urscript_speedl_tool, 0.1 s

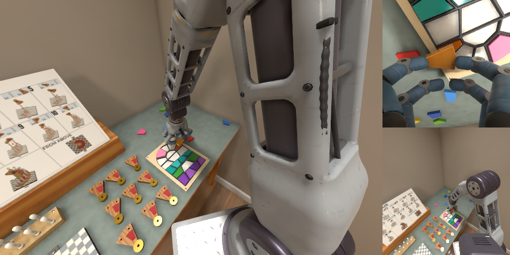R -71 481 415, -7 99 14, -88 0 -48, 35, tips 19 -32 131, 18 19 130, -18 12 128, -18 -11 128. Base. Head -12 44. Camera 1322, 0 70 72, 100 0 0

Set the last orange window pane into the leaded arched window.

speedl(in_tool([0.085, 0.230, 0.002, 0.00, 0.00, 0.00]), a=5)
rq_move(215)
set_thumb([0.000, 0.000, 0.000])
set_index([0.000, 0.000, 0.000])
set_middle([0.000, 0.000, 0.000])
set_ring([0.000, 0.000, 0.000])
set_base([0.000, 0.000, 0.00])
set_head([0.00, 0.00])
